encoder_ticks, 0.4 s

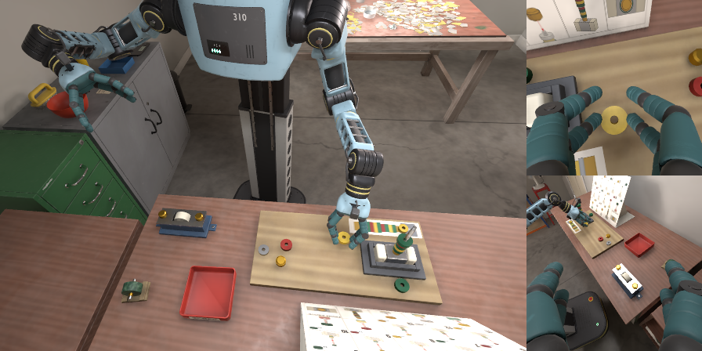R joints -15 61 30 126 -65 77 -129, 388 -236 383, 24 80 -55, 92 -37 -12, 112, tips 19 -66 131, 19 66 131, -19 66 131, -19 -66 131. L joints -23 10 27 116 -150 68 -110, 396 406 83, 54 0 -84, 1 -100 0, 26, tips 19 21 131, 19 -21 131, -19 -23 132, -19 23 132. Torso joints 817. Base. Camera 784 346 775, -59 -26 -76, -34 94 -6
1878,2743,2384,3477,1313,2927,583,112,19,-66,131,19,66,131,-19,66,131,-19,-66,131,1792,2163,2355,3362,342,2816,793,26,19,21,131,19,-21,131,-19,-23,132,-19,23,132,817,0,0,2048

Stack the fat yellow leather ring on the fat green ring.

1877,2743,2384,3477,1312,2926,582,112,19,-66,131,19,66,131,-19,66,131,-19,-66,131,1851,2214,2446,3473,353,3006,900,27,19,21,131,19,-21,131,-19,-18,131,-19,19,131,818,0,0,2048
